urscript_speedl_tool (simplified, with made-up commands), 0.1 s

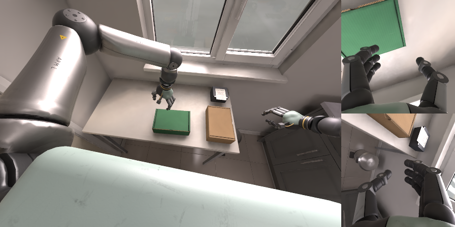R 563 567 333, -25 74 62, -28 -67 69, 29, tips 0 -24 145, 23 22 146, 0 22 147, -23 22 147. L -54 559 438, -20 98 8, -89 -21 40, 84, tips 0 52 145, 23 -50 147, 0 -50 147, -23 -50 146. Base. Head 11 58. Camera 758, 0 85 53, 100 0 0

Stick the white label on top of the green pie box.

right: speedl(in_tool([0.005, 0.003, -0.001, 0.00, 0.00, 0.00]), a=5)
right: rq_move(197)
right: set_thumb([0.000, 0.000, 0.000])
right: set_index([0.000, 0.000, 0.000])
right: set_middle([0.000, 0.000, 0.000])
right: set_ring([0.000, 0.000, 0.000])
left: speedl(in_tool([0.002, 0.005, 0.002, 0.00, 0.00, 0.00]), a=5)
left: rq_move(83)
left: set_thumb([0.000, 0.000, 0.000])
left: set_index([0.000, 0.000, 0.000])
left: set_middle([0.000, 0.000, 0.000])
left: set_ring([0.000, 0.000, 0.000])
set_base([0.000, -0.030, 0.14])
set_head([0.00, 0.00])
